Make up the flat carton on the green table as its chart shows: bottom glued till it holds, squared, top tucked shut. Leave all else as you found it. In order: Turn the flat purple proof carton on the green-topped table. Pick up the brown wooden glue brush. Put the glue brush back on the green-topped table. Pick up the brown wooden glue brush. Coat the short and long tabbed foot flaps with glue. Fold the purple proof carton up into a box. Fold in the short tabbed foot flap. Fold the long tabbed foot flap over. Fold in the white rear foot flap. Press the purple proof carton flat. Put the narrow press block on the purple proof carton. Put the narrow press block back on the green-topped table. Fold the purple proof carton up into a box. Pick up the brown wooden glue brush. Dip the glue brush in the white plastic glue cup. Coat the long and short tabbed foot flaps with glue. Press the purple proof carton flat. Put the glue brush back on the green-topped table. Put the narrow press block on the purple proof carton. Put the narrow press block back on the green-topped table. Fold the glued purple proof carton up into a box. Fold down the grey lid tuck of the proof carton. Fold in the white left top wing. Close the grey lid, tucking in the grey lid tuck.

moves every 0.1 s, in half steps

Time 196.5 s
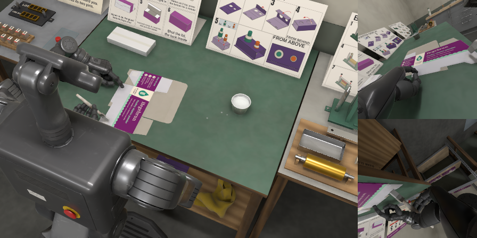C554 R431773457509500600424564507009t516533624i521557626m504556625r488552622l472554609e512771377 L438797504518596480402518498000t533422595i529390621m505460564r490463559l478462555e366749450

hold
hold
Li499506502
R502504499
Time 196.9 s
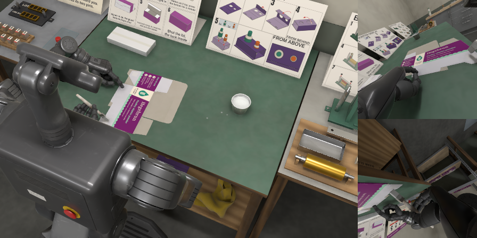C554 R431773457509500600424564507009t516533624i521557626m504556625r488552622l472554609e512771377 L438796504518596480402518498000t533422595i529390622m505460564r490463559l478462555e366749450

R502508499 Li499505502
R502512499 Li499506502
R500510500
Li499505501
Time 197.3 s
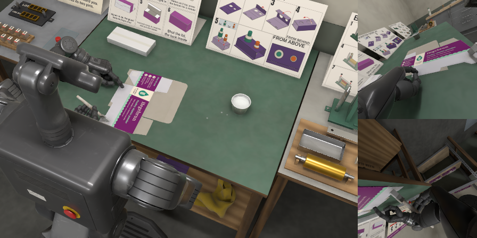C554 R431776457509500600424564507009t516533624i521557626m504556625r488552622l472554609e512771376 L438797504518596480402518498000t533422595i529390622m505460564r490463559l478462555e366749450

R498502501
R496500502 Li499506502
R495500503
R494500501
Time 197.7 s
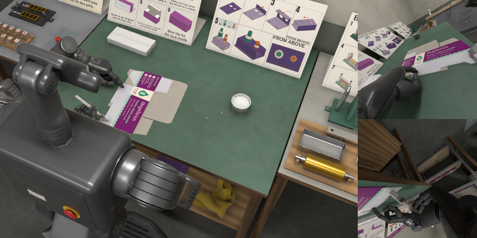C554 R430776457509500600424564507009t515533624i521557626m504556625r487553622l472554609e511771377 L438797504518596480402518498000t533422595i529390621m505460564r490463559l478462555e366749450

R496500500 Li498506502
R496500500
R496498502
R495498503
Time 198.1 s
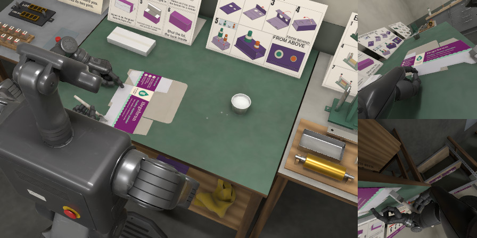C554 R429776458509500600424565507009t515533624i521557626m504556625r487553622l472554609e510771377 L438797504518596480402518498000t533422595i529390621m505460564r490463559l478462555e366749450

R496498502 Li499506502
R496500502
R496500502
R494498501
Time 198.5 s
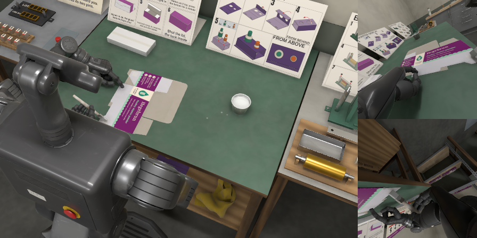C554 R428776458509500600424565507009t515533624i521557626m504556625r487553622l472554609e509771377 L438797504518596480402518498000t533422595i529390621m505460564r490463559l478462555e366749450

R494498501
R494498501
R496500502
Li498507502
